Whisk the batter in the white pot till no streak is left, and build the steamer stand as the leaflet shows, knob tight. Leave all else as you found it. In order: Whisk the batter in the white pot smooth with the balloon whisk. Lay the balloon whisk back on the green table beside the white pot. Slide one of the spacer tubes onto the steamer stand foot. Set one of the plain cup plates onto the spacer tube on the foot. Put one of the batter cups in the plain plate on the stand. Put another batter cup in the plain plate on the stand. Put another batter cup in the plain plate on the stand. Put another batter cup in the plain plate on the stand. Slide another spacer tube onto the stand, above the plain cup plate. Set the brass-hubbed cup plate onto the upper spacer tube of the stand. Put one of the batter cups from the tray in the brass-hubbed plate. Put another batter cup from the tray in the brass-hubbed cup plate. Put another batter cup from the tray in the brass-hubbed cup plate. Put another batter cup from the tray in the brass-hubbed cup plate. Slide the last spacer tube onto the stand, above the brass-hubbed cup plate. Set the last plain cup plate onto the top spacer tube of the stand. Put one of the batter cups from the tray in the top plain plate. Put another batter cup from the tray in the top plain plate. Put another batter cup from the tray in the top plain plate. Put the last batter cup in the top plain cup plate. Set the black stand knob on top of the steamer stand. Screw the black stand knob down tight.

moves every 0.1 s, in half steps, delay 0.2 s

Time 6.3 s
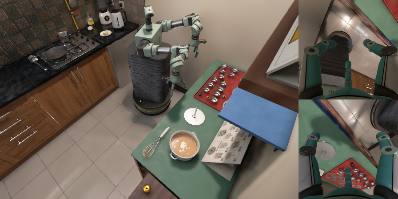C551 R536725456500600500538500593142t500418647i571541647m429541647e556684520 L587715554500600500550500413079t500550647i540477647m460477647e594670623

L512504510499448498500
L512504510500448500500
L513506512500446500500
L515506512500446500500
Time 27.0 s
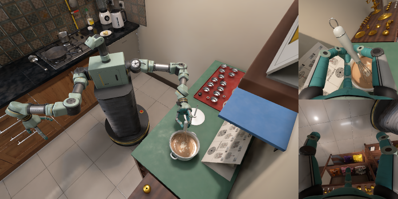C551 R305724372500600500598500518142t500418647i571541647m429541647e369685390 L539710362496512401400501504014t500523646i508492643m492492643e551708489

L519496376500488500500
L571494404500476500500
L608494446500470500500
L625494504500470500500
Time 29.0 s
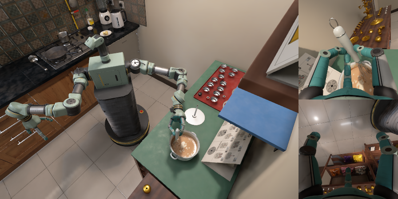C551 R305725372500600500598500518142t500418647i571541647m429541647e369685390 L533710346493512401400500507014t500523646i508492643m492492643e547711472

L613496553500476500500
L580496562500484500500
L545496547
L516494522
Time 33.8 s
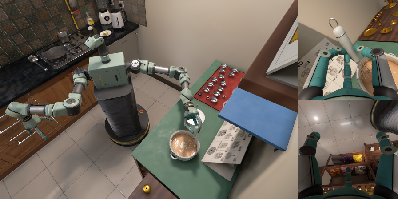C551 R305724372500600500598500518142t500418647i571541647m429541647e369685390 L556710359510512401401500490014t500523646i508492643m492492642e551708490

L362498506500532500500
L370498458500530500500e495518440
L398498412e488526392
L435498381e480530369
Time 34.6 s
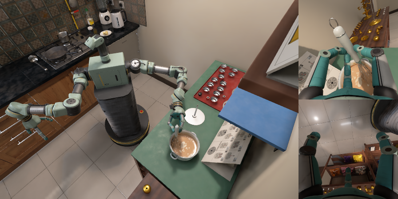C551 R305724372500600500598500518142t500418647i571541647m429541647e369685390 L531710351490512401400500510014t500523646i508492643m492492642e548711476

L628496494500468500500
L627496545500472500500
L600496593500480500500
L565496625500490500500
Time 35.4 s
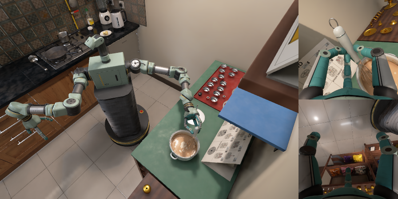C551 R305724372500600500598500518142t500418647i571541647m429541647e369685390 L557710358510512401401500490014t500523646i508492643m492492642e551708490

L363498516500532500500
L369498467500530500500
L404498418e489530400
L449498384500508500500
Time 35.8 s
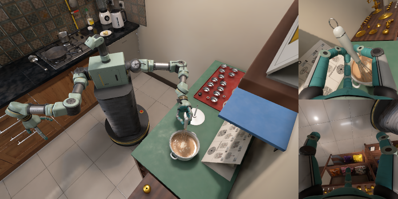C551 R305724372500600500598500518142t500418647i571541647m429541647e369685389 L540710368497512401400500503014t500523646i508492643m492492643e551707495

L512496381500492500500
L561494399500480500500
L593494458500476500500
L599494515500476500500
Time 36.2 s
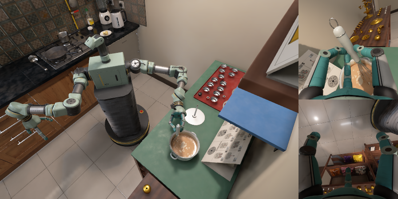C551 R305725372500600500598500518142t500418647i571541647m429541647e369685390 L533710352493512401400500507014t500523646i508492643m492492642e549711478

L564496558500488500500
L520496573500498500500
L491496558
hold
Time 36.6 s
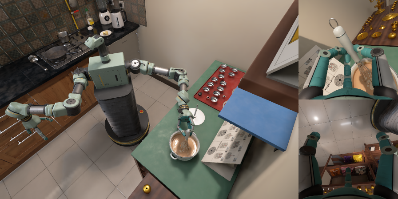C551 R305724372500600500598500518142t500418647i571541647m429541647e369685390 L547710352503512401400500497014t500523646i508492643m492492642e549710483

hold
hold
hold
hold
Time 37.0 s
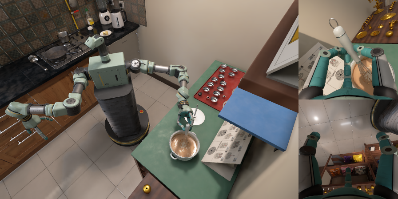C551 R305724372500600500598500518142t500418647i571541647m429541647e369685390 L545710358501512401400500499014t500523646i508492643m492492642e550709486

hold
hold
hold
hold
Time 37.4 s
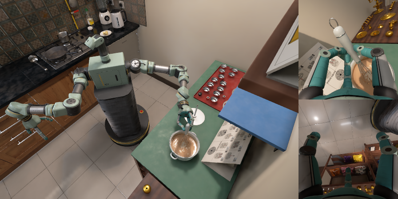C551 R305724372500600500598500518142t500418647i571541647m429541647e369685390 L545710358501512401400500499014t500523646i508492643m492492642e550709487

hold
hold
hold
hold
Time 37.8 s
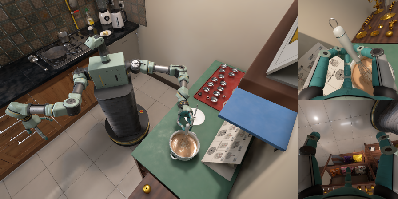C551 R305724372500600500598500518142t500418647i571541647m429541647e369685390 L545710358501512401400500499014t500523646i508492643m492492642e550709487

hold
hold
hold
hold
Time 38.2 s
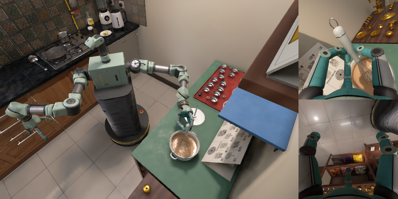C551 R305724372500600500598500518142t500418647i571541647m429541647e369685390 L545710358501512401400500499014t500523646i508492643m492492642e550709487

hold
L497496503499500498500
hold
hold
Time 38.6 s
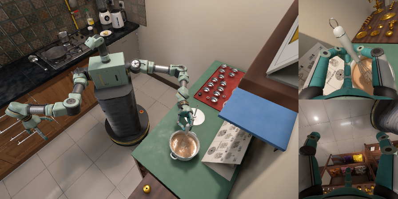C551 R305724372500600500598500518142t500418647i571541647m429541647e369685390 L545710358501512401400500499014t500523646i508492643m492492642e550709487

hold
L474496505500506500500
L455498504500510500500
L443498478500512500500
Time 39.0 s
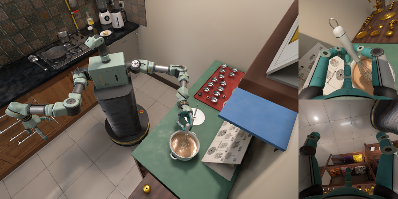C551 R305724372500600500598500518142t500418647i571541647m429541647e369685390 L545710358501512401400500499014t500523646i508492643m492492642e550709487

L456496448
L498496430500496500500
L547496436500486500500
L576496487500480500500
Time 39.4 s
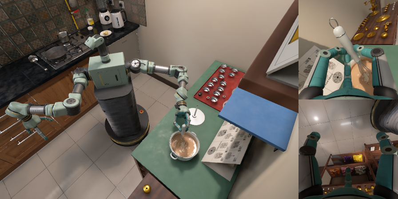C551 R305724372500600500598500518142t500418647i571541647m429541647e369685390 L539710354496512401400500504014t500523646i508492643m492492642e549711481

L579496548500482500500
L532494595499496498500
L475496607499510498500
L418496562500522500500e509480548
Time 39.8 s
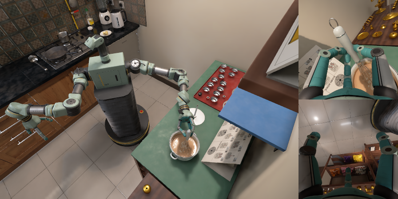C551 R305725371500600500598500518142t500418647i571541647m429541647e369685390 L549710352505512401400500495014t500523646i508492643m492492642e550711483

L393498503500524500500e498500490
L413498436500516500500e487516424
L457498394500504500500
L524496391500488500500
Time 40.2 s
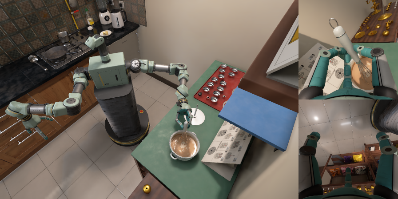C551 R305724372500600500598500518142t500418647i571541647m429541647e369685390 L539710361496512401400501504014t500523646i508492643m492492642e550709487

L576494417500476500500
L608494476500472500500
L616494532500474500500
L592494588
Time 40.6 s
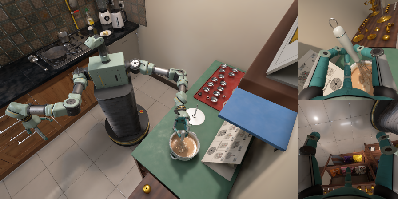C551 R305725371500600500598500518142t500418647i571541647m429541647e369685389 L542710345500512401400500500014t500523646i508492643m492492642e547712474

L553496623500492500500
L494496630497506499500
L441496617499516498500
L395496579499526498500
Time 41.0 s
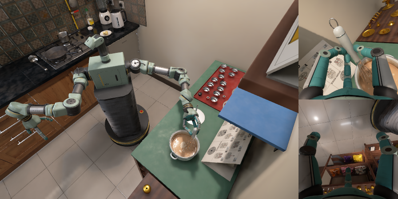C551 R305724372500600500598500518142t500418647i571541647m429541647e369684390 L556710357509512401400500491014t500523646i508492643m492492642e550709488

L368498535500532500500
L365498481500530500500
L381500435500526500500e491528418
L415498395500516500500e483532378
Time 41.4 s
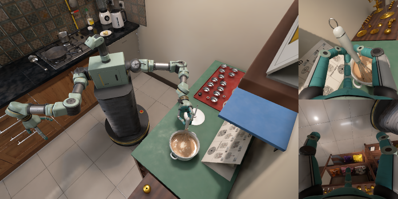C551 R305724372500600500598500518142t500418647i571541647m429541647e369685389 L542710368498512401400501503014t500523646i508492643m492492643e551707496

L457496371500504500500
L510494369500490500500
L555494382500478500500
L597494420500470500500
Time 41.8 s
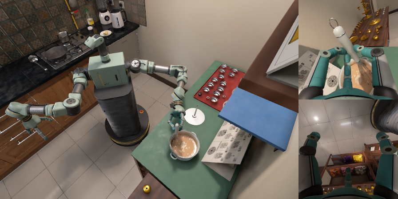C551 R305724372500600500598500518142t500418647i571541647m429541647e369685389 L530711353490512401401500510014t500523646i508492643m492492642e548711478

L623494464500468500500
L629494521500470500500
L619494569500476500500
L585496612
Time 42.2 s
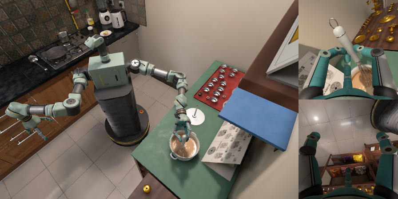C551 R305725372500600500598500518142t500418647i571541647m429541647e369685390 L543710341503512401400500497014t500523646i508492643m492492642e546713470

L542496634500496500500
L486496637499508498500
L438496623499518498500
L395496587499526498500
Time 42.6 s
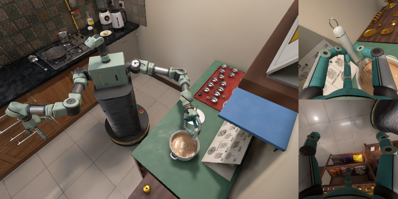C551 R305724372500600500598500518142t500418647i571541647m429541647e369684390 L557710356511512401401500489014t500523646i508492643m492492642e550710487

L370498545500532500500
L364498490500532500500
L375500443500528500500e493522422
L408498399e485532382
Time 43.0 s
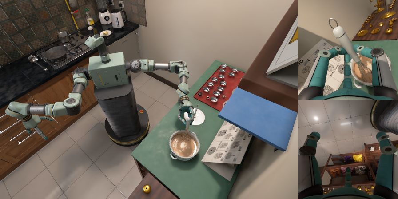C551 R305724372500600500598500518142t500418647i571541647m429541647e369685389 L543710368498511401400501502014t500523646i508492643m492492643e551707496

L448496374500506500500
L501494368500492500500
L548494380500480500500
L592494424500472500500
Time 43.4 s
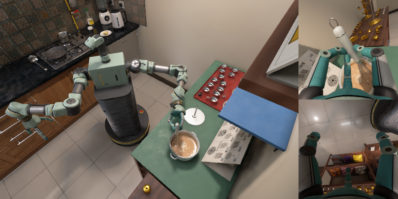C551 R305724372500600500598500518142t500418647i571541647m429541647e369685390 L530710354490511401401500511014t500523646i508492643m492492642e549711479

L614494469500470500500
L596496499500476500500
L561496510
hold
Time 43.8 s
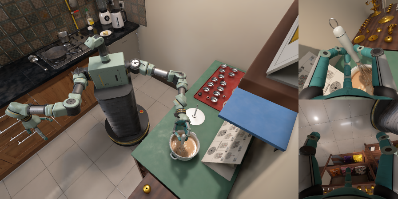C551 R305725372500600500598500518142t500418647i571541647m429541647e369685390 L542710342502512401400500498014t500523646i508492643m492492642e546713471

hold
hold
hold
hold
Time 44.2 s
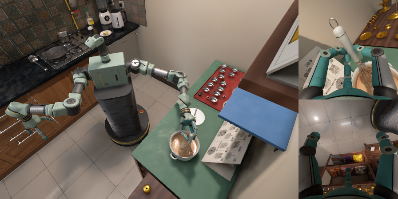C551 R305724372500600500598500518142t500418647i571541647m429541647e369685390 L548710343506512401400500494014t500523646i508492643m492492642e546713471

hold
hold
hold
hold
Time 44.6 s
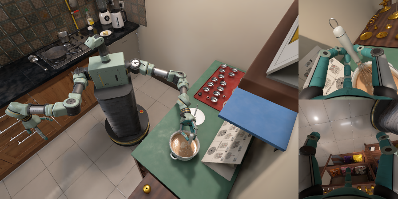C551 R305724372500600500598500518142t500418647i571541647m429541647e369685390 L548710343506512401400500494014t500523646i508492643m492492642e546713471

hold
hold
hold
hold
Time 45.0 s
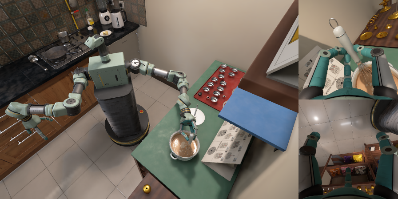C551 R305724372500600500598500518142t500418647i571541647m429541647e369685390 L548710343506512401400500494014t500523646i508492643m492492642e546713471

hold
hold
hold
hold
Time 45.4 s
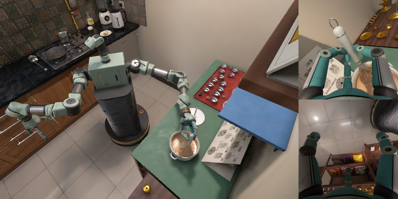C551 R305724372500600500598500518142t500418647i571541647m429541647e369685390 L548710343506512401400500494014t500523646i508492643m492492642e546713471

hold
hold
hold
hold
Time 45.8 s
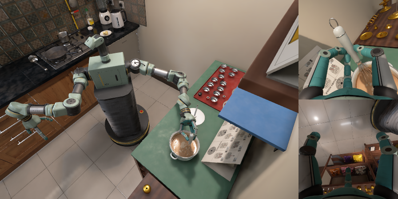C551 R305724372500600500598500518142t500418647i571541647m429541647e369685390 L548710343506512401400500494014t500523646i508492643m492492642e546713471

hold
L534496528500492500500
L564496558500488500500
L566496599
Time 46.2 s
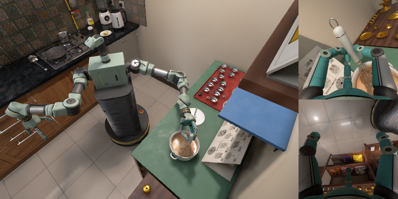C551 R305724372500600500598500518142t500418647i571541647m429541647e369685390 L548710343506512401400500494014t500523646i508492643m492492642e546713472

L536496627500498500500
L480494633500510500500
L433494620500520500500
L389496581502528499500
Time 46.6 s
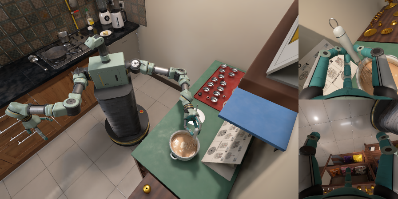C551 R305724372500600500598500518142t500418647i571541647m429541647e369684390 L557710356511512401401500489014t500523646i508492643m492492642e550710488

L367498538502532499500
L363498482502530499500
L379500436500526500500e491528418
L415498395
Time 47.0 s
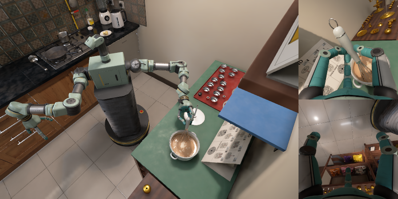C551 R305724372500600500598500518142t500418647i571541647m429541647e369685390 L542710368498512401400500502014t500523646i508492643m492492643e551707496

L455496372500504500500
L508494369500490500500
L553494383500480500500
L596496418500472500500
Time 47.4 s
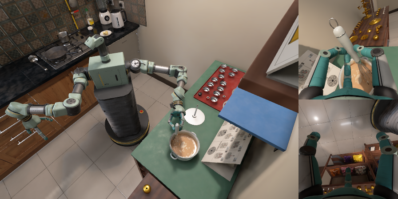C551 R305724372500600500598500518142t500418647i571541647m429541647e369685390 L530710353490512401401500510014t500523646i508492643m492492643e548712478

L622496462500468500500
L630498519500468500500
L620496567500474500500
L587496609
